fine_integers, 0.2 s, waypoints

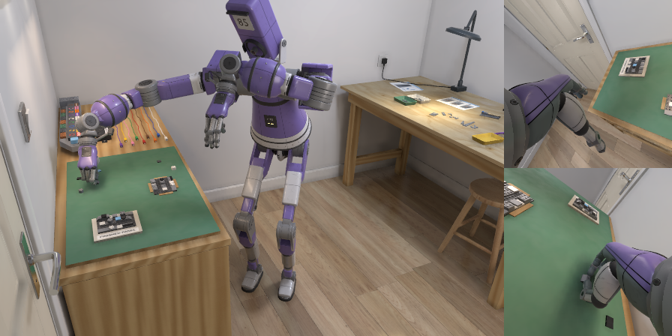R 561 -518 15, 0 -1 -100, 89 46 0, 4, tips 18 33 106, 18 59 108, 7 43 70, -10 40 63. L 532 -39 250, 0 0 -100, -100 0 0, 96, tips 15 12 123, 21 -106 124, 4 -106 125, -13 -107 122. Base. Camera 1662 457 766, -84 -28 -46, -32 95 0
56120,-51755,1452,16280,26801,-43,362,1768,3261,10627,1815,5918,10804,661,4327,7047,-1027,4028,6275,53204,-3863,25010,22217,-22206,11,9600,1509,1200,12309,2106,-10571,12422,399,-10626,12528,-1251,-10686,12156,0,0,0

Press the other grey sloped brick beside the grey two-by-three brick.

56119,-51755,2252,16281,26801,-44,0,1770,3747,10418,1853,5462,10569,661,4328,6815,-1027,4028,6042,53220,-3873,24999,22210,-22207,10,9600,1509,1200,12309,2106,-10571,12422,399,-10626,12528,-1251,-10686,12156,-3,5,1
